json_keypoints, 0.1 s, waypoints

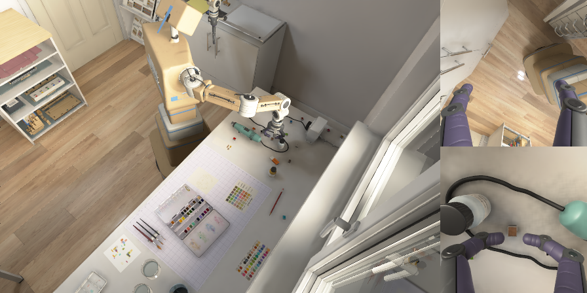R 420 -519 21, 0 0 -100, -80 59 0, 25, tips 0 -21 130, 0 21 131. L 370 291 192, 0 0 -100, -34 -94 0, 126, tips 0 75 146, 0 -74 147. Base. Camera -273 -1289 1406, 23 50 -84, 92 -38 2
{"right": {"points": [419.8, -519.4, 141.0, 438.2, -532.6, 21.0, 402.0, -505.8, 21.0], "thumb": [0.0, -21.0, 130.2], "index": [0.0, 20.6, 131.0]}, "left": {"points": [369.6, 291.0, 312.0, 344.6, 222.4, 191.9, 394.7, 359.7, 192.1], "thumb": [0.0, 74.6, 146.0], "index": [0.0, -74.1, 146.5]}, "base": [0.0, 0.0, 0.000]}

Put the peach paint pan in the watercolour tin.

{"right": {"points": [420.0, -519.4, 141.1, 438.1, -532.3, 21.1, 402.6, -506.2, 21.1], "thumb": [0.0, -20.7, 130.2], "index": [0.0, 19.4, 130.8]}, "left": {"points": [370.7, 291.5, 311.4, 345.7, 222.7, 191.5, 395.7, 360.0, 191.3]}, "base": [0.5, 0.2, 0.000]}
